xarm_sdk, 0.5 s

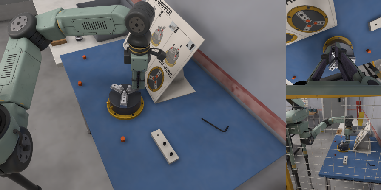R 652 100 103, 0 0 -100, -45 -89 0, 8. Camera 419 -334 601, 33 57 -75, 88 -47 4
arm.set_servo_cartesian([652.3, 100.2, 103.1, -179.8, 0.3, -26.9])
arm.set_gripper_position(55)

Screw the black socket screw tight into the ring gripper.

arm.set_servo_cartesian([653.2, 102.7, 102.3, -180.2, 0.0, 10.6])
arm.set_gripper_position(162)
